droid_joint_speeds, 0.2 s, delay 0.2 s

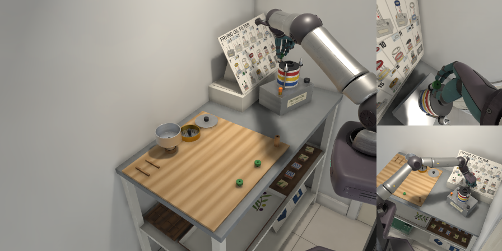R joints 39 66 -35 41 0 56 60, 448 -619 1112, 0 0 -100, -33 -94 0, 26, tips 15 27 124, 24 67 125, 6 68 125, -9 40 59, -21 40 54. Torso joints 835. Base. Camera 198 854 1769, 39 -71 -59, -90 -42 -8

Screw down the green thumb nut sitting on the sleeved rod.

[0.00, 0.00, 0.00, 0.00, 0.00, 0.00, -0.02, 0.69, 0.000, 0.000, 0.000, 0.000, 0.009, 0.005, 0.000, 0.000, 0.000, 0.000, 0.000, 0.010, 0.000, -0.005, 0.010, 0.000, 0.000, 0.000, 0.00]
